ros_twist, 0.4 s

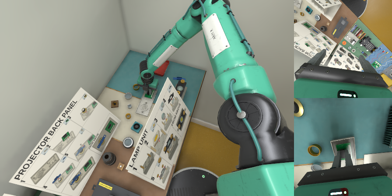R 281 -664 30, 0 1 -100, -91 42 0, 13. L 550 -80 474, 0 0 -100, 0 100 0, 110. Base. Camera 286 -143 853, 1 -50 -86, -99 8 -6

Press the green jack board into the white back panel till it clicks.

right_twist: {linear: {x: -0.001, y: 0.001, z: -0.013}, angular: {x: 0.00, y: 0.00, z: 0.00}}
right_gripper: {position: 0.000}
left_twist: {linear: {x: 0.000, y: 0.000, z: 0.000}, angular: {x: 0.00, y: 0.00, z: 0.00}}
left_gripper: {position: 0.110}
cmd_vel: {linear: {x: 0.000, y: 0.000}, angular: {z: 0.000}}
